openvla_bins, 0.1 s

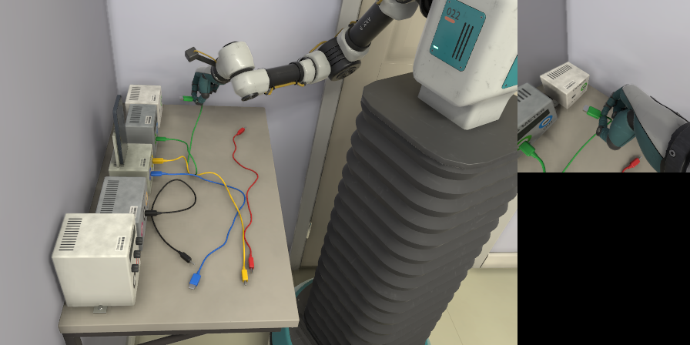R -175 -196 1265, -41 74 53, -28 -66 70, 0, tips 18 37 106, 19 52 108, 6 44 65, -10 42 57, -22 42 52. Base. Camera 786, 9 -76 -65

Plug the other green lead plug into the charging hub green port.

125 125 144 125 137 138 0 128 128 128 128 128 128 128 128 128 128 128 128 128 128 128 128 128 128
